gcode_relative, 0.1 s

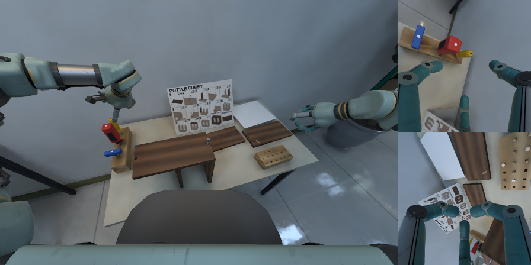R 535 -423 280, 55 35 -76, -78 53 -32, 22, tips 0 -19 133, 16 9 132, -16 9 133. L 565 364 316, 27 58 -77, 25 73 64, 89, tips 0 55 146, 45 -26 147, -44 -26 147. Base. Head 0 49. Camera 104 -1 688, 66 0 -75, 0 -100 0

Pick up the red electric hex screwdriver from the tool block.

T1 G91 G1 X0.2 Y-0.3 Z-0.2 A0.0 B0.0 C0.0 S21.1
T2 G91 G1 X0.3 Y0.3 Z-6.0 A1.8 B3.5 C-1.1 S90.2
